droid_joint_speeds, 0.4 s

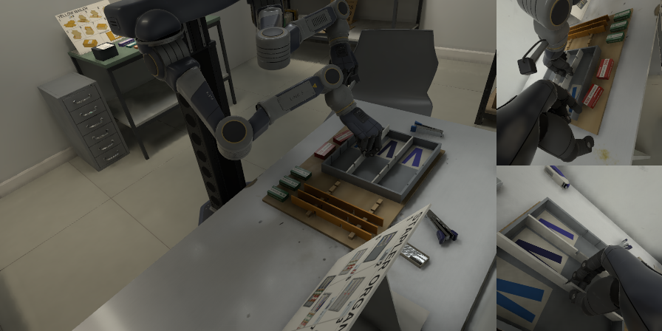R joints 2 58 -74 79 20 -83 70, 539 60 793, 2 1 -100, 100 0 2, 0, tips 15 39 124, 24 53 125, 7 54 125, -10 43 56, -22 42 51. L joints -43 85 93 129 -54 -114 -125, 359 201 881, 0 0 -100, -70 71 0, 24, tips 15 -20 124, 15 -75 126, 6 -43 75, -10 -40 66, -21 -39 60. Torso joints 489. Base. Camera 894 -674 1397, -61 50 -61, 72 68 -16

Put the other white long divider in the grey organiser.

[0.00, -0.01, -0.04, -0.06, 0.03, 0.06, 0.01, 1.00, -0.005, -0.023, 0.009, 0.003, 0.015, 0.006, 0.001, 0.010, 0.005, 0.000, 0.000, 0.000, 0.000, 0.000, 0.000, 0.00, 0.00, 0.01, 0.00, 0.01, 0.01, 0.00, 0.75, 0.000, 0.000, 0.000, 0.000, 0.000, 0.000, 0.000, 0.000, 0.000, 0.000, 0.000, 0.000, 0.000, 0.000, 0.000, 0.002, 0.000, 0.000, 0.000]
